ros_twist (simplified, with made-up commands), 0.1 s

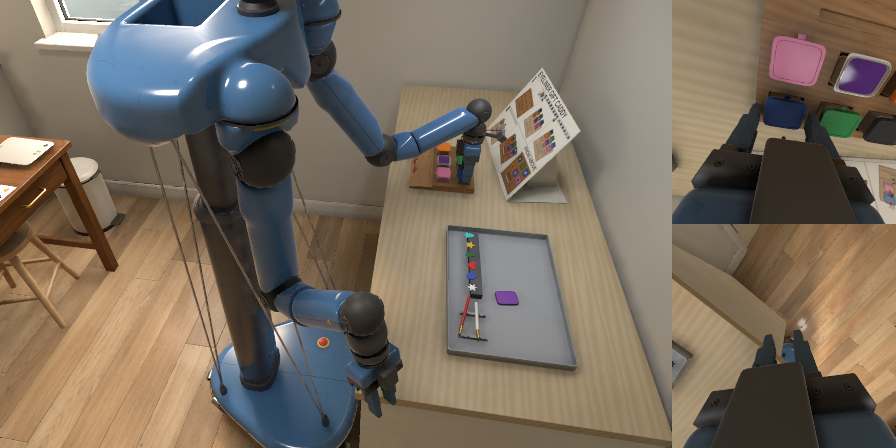R 332 -427 960, 22 -18 -96, -64 -77 0, 28. L 523 452 895, 0 0 -100, -1 100 0, 64. Base. Camera 335 -897 1840, -14 73 -67, 99 17 -1

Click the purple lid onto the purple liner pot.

right_twist: {linear: {x: 0.000, y: 0.000, z: 0.000}, angular: {x: 0.00, y: 0.00, z: 0.00}}
right_gripper: {position: 0.028}
left_twist: {linear: {x: 0.001, y: 0.000, z: 0.019}, angular: {x: 0.00, y: 0.00, z: 0.00}}
left_gripper: {position: 0.064}
cmd_vel: {linear: {x: 0.000, y: 0.000}, angular: {z: 0.00}}
